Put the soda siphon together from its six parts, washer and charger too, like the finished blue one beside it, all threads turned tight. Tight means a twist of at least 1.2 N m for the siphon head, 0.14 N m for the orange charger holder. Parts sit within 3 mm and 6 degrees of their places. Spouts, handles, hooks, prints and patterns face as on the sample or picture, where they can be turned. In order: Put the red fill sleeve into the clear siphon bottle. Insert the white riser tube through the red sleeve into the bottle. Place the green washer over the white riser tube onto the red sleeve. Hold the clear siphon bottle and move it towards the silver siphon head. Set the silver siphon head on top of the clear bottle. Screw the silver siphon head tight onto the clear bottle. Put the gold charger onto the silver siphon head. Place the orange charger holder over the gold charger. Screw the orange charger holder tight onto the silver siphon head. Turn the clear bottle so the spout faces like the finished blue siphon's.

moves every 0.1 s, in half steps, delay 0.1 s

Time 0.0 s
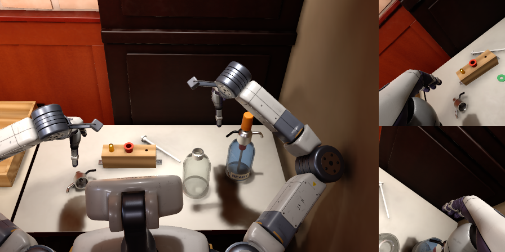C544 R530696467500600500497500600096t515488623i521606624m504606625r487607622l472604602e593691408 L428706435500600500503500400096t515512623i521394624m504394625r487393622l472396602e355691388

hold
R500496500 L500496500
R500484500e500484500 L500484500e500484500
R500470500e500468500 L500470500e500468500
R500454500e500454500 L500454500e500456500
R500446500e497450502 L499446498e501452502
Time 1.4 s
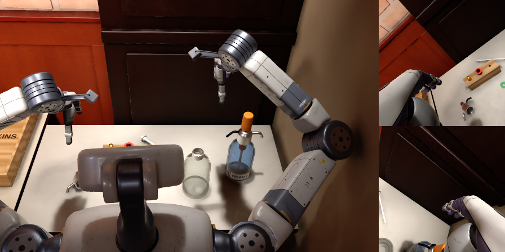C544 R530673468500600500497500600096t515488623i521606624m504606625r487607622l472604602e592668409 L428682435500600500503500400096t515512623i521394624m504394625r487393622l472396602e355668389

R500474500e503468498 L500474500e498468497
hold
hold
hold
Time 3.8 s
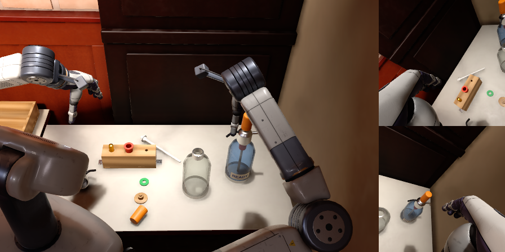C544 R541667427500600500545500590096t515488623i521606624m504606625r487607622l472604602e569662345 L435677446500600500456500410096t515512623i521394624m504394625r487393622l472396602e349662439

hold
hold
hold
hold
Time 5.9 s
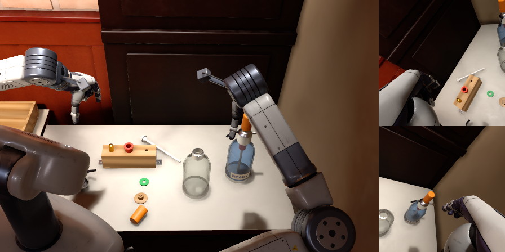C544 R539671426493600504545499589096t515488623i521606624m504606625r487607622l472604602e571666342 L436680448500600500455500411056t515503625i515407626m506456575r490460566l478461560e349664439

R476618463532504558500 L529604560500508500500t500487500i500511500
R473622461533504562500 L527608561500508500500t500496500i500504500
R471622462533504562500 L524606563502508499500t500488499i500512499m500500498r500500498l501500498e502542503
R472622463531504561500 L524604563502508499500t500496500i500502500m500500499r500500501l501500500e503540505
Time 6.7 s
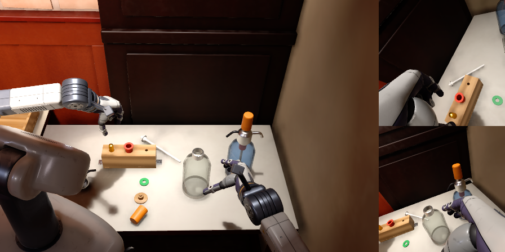C544 R525718413426552543550499587096t515488623i521606624m504606625r487607622l472604602e572688291 L447723473500600500444500417032t515486624i515421625m506456574r490460566l479461560e351685442

R482592476523504544500 L522586553502508499500e523526509
R482576479521502537500e502526518 L523590554500508500500
R484556482514500526500 L523590554500506500500
R490530492509502513500 L519576545502506499500
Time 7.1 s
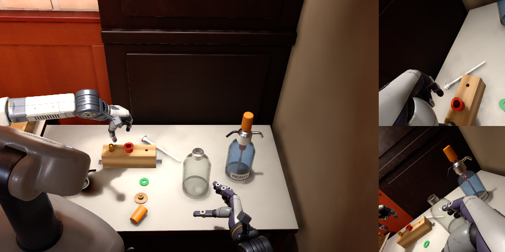C544 R521733409417525550552500586096t515488623i521606624m504606625r487607622l472604602e572693292 L451739482500600500440500420032t515486624i515420625m506456574r490460566l479461560e355689444

R496512498 L513554532502504499500
R498498501501500502500 L505524516
R500498500
hold
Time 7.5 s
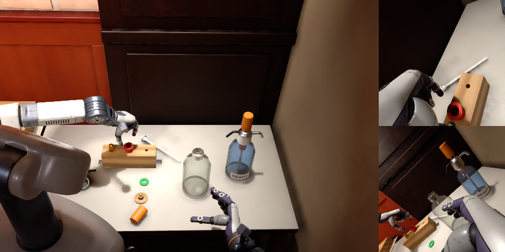C544 R520737408416517551552500585096t515488623i521606624m504606625r487607622l472604602e572695294 L454751489500600500438500422032t515486624i515420625m506456574r490460566l479461560e359693445

hold
L500522500
L500542500
L502548499
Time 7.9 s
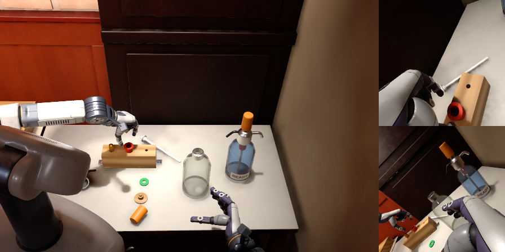C544 R520737408416517551552500585096t515488623i521606624m504606625r487607622l472604602e572695294 L454753489500600500438500422032t515486624i515420625m506456574r490460566l479461560e360695445

L502538499
L500532500
L498528501
L500518500
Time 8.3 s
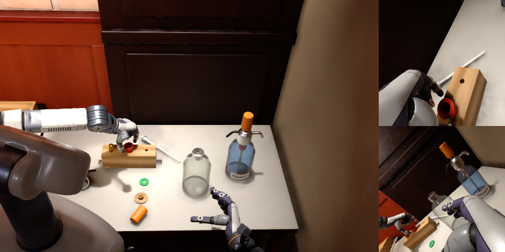C544 R520737408416517551552500585096t515488623i521606624m504606625r487607622l472604602e572695294 L454761489500600500438500422032t515486624i515420625m506456574r490460566l479461560e360698444

hold
hold
L500500500t500495500i500505500
hold
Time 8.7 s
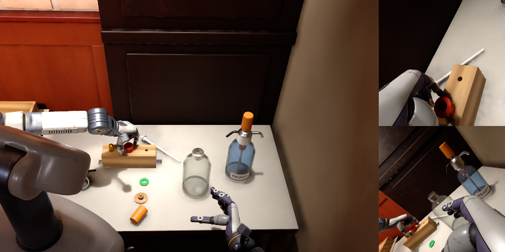C544 R520737408416517551552500585096t515488623i521606624m504606625r487607622l472604602e572695294 L454762489500600500438500422032t515486624i515421625m506456574r490460566l479461560e361699444

Lt500495500i500505500
Lt500496500i500505500
Lt500496500i500505500
Lt500496500i500505500
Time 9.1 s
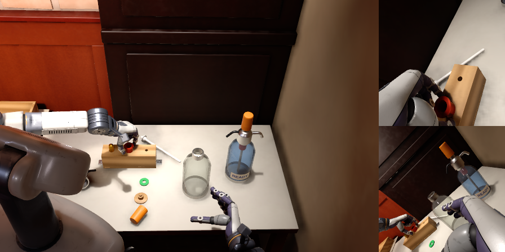C544 R520737408416517551552500585096t515488623i521606624m504606625r487607622l472604602e572695294 L454763489500600500438500422023t515480625i516427626m506456574r490460566l479461560e361699444

Lt500496500i500505500
Lt499496500i499505500
Lt499495500i499505500
Lt500495500i500506500
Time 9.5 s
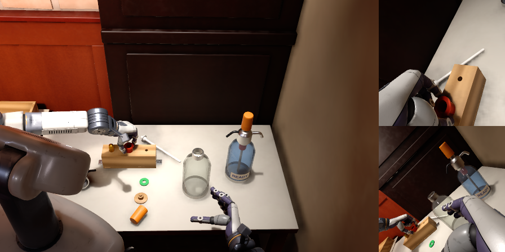C544 R520737408416517551552500585096t515488623i521606624m504606625r487607622l472604602e572695294 L454763489500600500438500422016t515475625i515433626m506456574r490460566l479461560e361699444

Lt500495500i500506500
Lt501496499i501505499
Lt501491498i502510497m500500497r500500498l500500498
Lt501485496i502515495r500500497
Lt501485496m500500497l501500497
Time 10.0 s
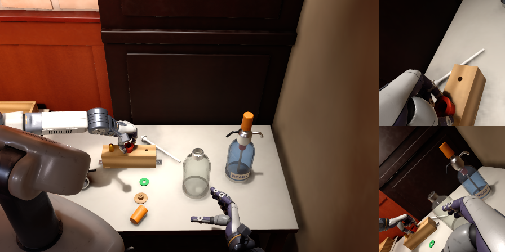C544 R520737408416517551552500585096t515488623i521606624m504606625r487607622l472604602e572695294 L454762489500600500438500422013t515473625i515435626m506456574r490460566l479461559e361699444

Lt501484495i502515495m500500497r500500497
Lm500500497r500500497l501500497
Lt501485496i503516495m500500497r500500497
hold
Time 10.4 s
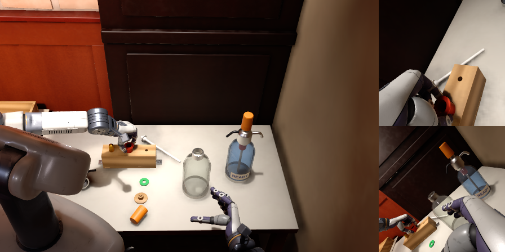C544 R520737408416517551552500585096t515488623i521606624m504606625r487607622l472604602e572695294 L454763489500600500438500422011t515472624i515436626m506456570r490460562l480461556e361699444

Lm500500497r500500497l500500498
L500486500
L500464500
L503442498m500500497r499499498l500499498
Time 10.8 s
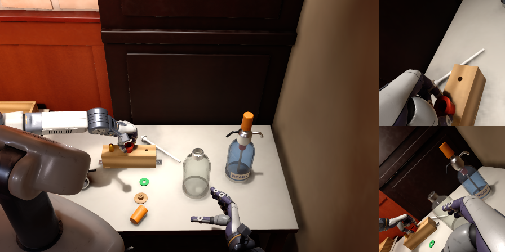C544 R520737408416517551552500585096t515488623i521606624m504606625r487607622l472604602e572695294 L454761489500600500438500422011t515472624i516436626m506456566r491460559l479460553e360698444

L508432495500502500500
L529432486500506500500
L558440472500510500500m500499499r500499499l500499499e537478517
L584450461500514500500e557476523
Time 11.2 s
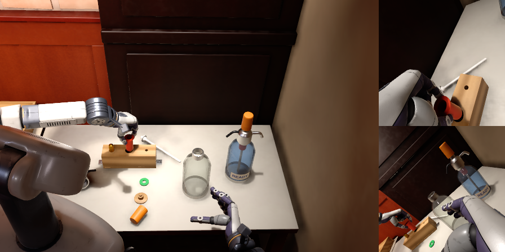C544 R520737408416517551552500585096t515488623i521606624m504606625r487607622l472604602e572695294 L456750488500600500437500423011t515472624i516436626m506456564r490459557l479459552e361694445

L594454454500514500500
L598454452498516501500r500498499
L596452453500516500500
L597452455500516500500
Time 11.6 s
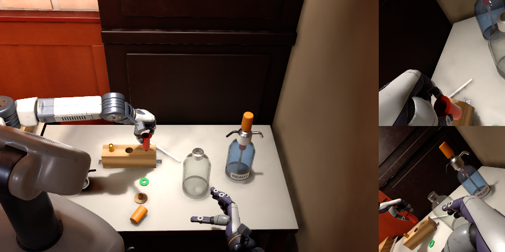C544 R520737408416517551552500585096t515488623i521606624m504606625r487607622l472604602e572695294 L474740479500600500429500429012t515472624i516436626m506455563r490458556l478459551e374691449

L599452454500514500500
L599452454500514500500e584474506
L598452452500516500500e588474501
L596452453502516499500e588470496
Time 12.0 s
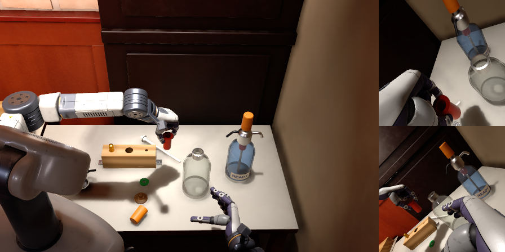C544 R520737408416517551552500585096t515488623i521606624m504606625r487607622l472604602e572695294 L496729469500600500422500438011t515472624i516436626m506455563r490457556l478459551e395686451

L594452454502516499500
L581460460500512500500
L563468469499510498500
L538482481
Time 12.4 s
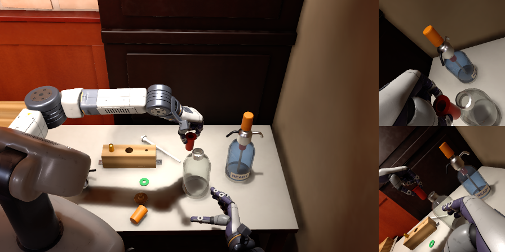C544 R520737408416517551552500585096t515488623i521606624m504606625r487607622l472604602e572695293 L513720460500600500416500446011t515472624i516436626m506455563r490457556l478459551e411681449

Lt503485496
L503498501
hold
hold
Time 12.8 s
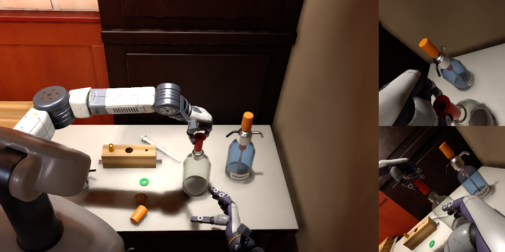C544 R520737408416517551552500585096t515488623i521606624m504606625r487607622l472604602e572695294 L516719459500600500415500447012t516472624i516436626m506455563r490457556l478459551e413681449

hold
hold
L497496502491502494500
L496492505481502486500
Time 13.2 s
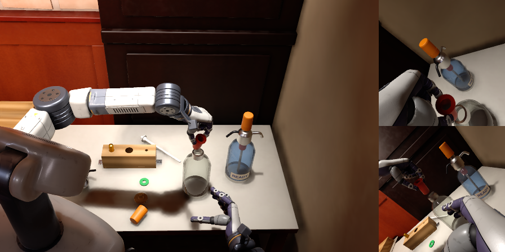C544 R520737408416517551552500585096t515488623i521606624m504606625r487607622l472604602e572695293 L516719459500600500415501447012t516472624i516436626m506455563r490457556l478459551e413681449

L492496510470500479500
L490504511464500473500
L492508510468500475500
L495508508477500482500
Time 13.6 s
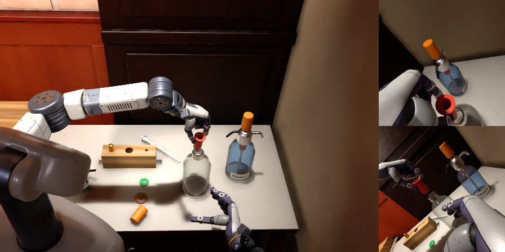C544 R520737408416517551552500585096t515488623i521606624m504606625r487607622l472604602e572695293 L516718459513598483415502448012t516472624i516436626m506455563r490457556l478459551e407687450

L498504504487500491500
hold
hold
hold
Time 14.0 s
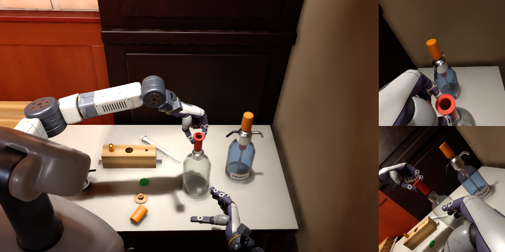C544 R520737408416517551552500585096t515488623i521606624m504606625r487607622l472604602e572695293 L515719460521594472415503447012t516472624i516436626m506455563r490457556l478459551e404692450

L502512499499500503500
L503522501
L503530501499500503500e503506498
L503530501e499506498
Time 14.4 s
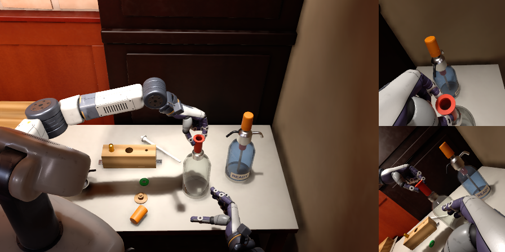C544 R520737408416517551552500585096t515488623i521606624m504606625r487607622l472604602e572695294 L516722460519594471415502447012t516472624i516436626m506455563r490457556l478459551e404693450

L500530500
L499530498t500485496
L500526500
L500526500
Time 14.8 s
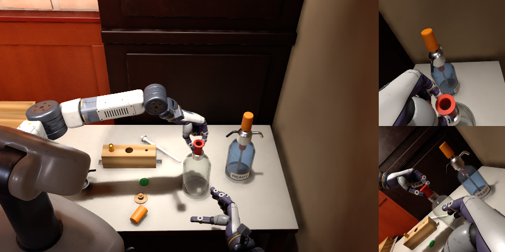C544 R520737408416517551552500585096t515488623i521606624m504606625r487607622l472604602e572695294 L516728460519594471415501447012t516472624i516436626m506455563r490457556l478459551e404694449

L500516500
hold
hold
Lt501489498i501512497
Lt500496499i500504499
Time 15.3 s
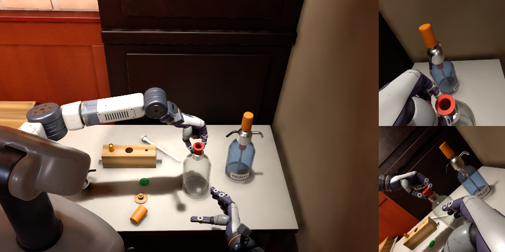C544 R520737408416517551552500585096t515488623i521606624m504606625r487607622l472604602e572695294 L516730460519594472415501447012t515472624i516436626m506455563r490457556l478459551e404696449

Lt500501500i500499500
Lt500503500i500497500
Lt500505500i500495500
Lt500511500i500488500m500501505r500502504l500500503
